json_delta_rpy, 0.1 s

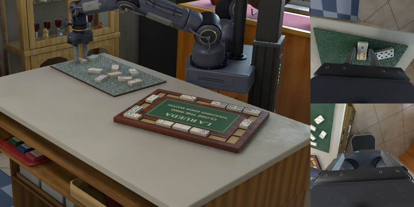R 309 3 316, 0 0 -100, 0 -100 0, 110. L 624 244 26, 0 0 -100, -37 -93 0, 37. Base. Camera -447 2178 713, 32 -87 -38, -93 -35 3

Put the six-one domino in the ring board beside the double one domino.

{"left": {"position": {"x": 0.0, "y": 0.1, "z": -0.4}, "grip": 0.13}}
